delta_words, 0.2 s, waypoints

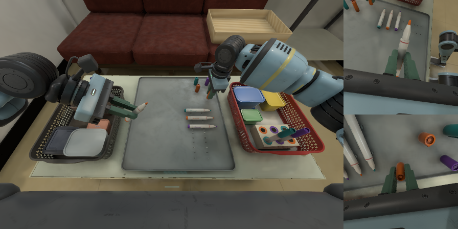R 180 420 353, -1 100 0, -2 0 100, 18. L -114 288 175, 74 67 2, 2 0 -100, 15. Base. Head 0 60. Camera 468, 0 87 50, 100 0 0

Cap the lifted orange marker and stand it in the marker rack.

R left 22 up 38 near 18 tipaway 1 ccw 4 tipleft 6 close 18 L right 0 close 15 B500500500 E500500
